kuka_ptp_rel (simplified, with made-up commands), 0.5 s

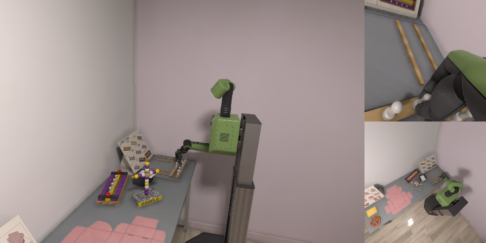R joints -15 35 118 -84 66, 381 -375 45, 0 0 -100, 63 -78 0, 1, tips 15 34 124, 16 56 126, 7 44 74, -10 40 66. Torso joints 736. Base. Camera 139 1381 895, 12 -96 -26, -99 -15 6

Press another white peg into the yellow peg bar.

PTP_REL {A1 0.79, A2 0.23, A3 1.22, A4 -2.83, A5 1.49}
GRIP(0.0)
SET_thumb({thumb_x 0.5, thumb_y 7.5, thumb_z -2.8})
SET_index({index_x 0.6, index_y -6.5, index_z -2.8})
SET_middle({middle_x 0.1, middle_y 0.0, middle_z -5.2})
SET_ring({ring_x 0.0, ring_y 0.1, ring_z -4.5})
